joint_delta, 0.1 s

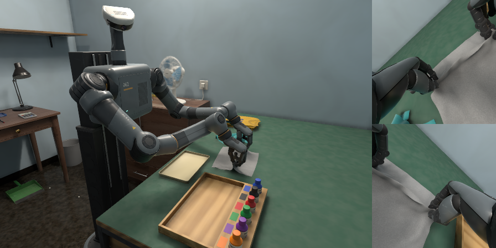R joints 47 7 -63 80 9 -80 73, 581 117 38, 1 0 -100, 100 1 1, 0, tips 16 33 122, 24 48 124, 6 45 123, -14 43 56. L joints 6 40 -13 109 29 -67 20, 572 310 37, 0 0 -100, -100 9 0, 0, tips 19 -46 123, 25 -63 123, 6 -53 125, -13 -41 57. Torso joints 630. Base. Camera 730 -789 536, -39 86 -33, 91 41 0

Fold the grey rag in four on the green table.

R508499513515507478490500t502515495i499491496m500494496r500499501 L510508510516514475503500t501484493i500503499m500510495r500499499 B500500500
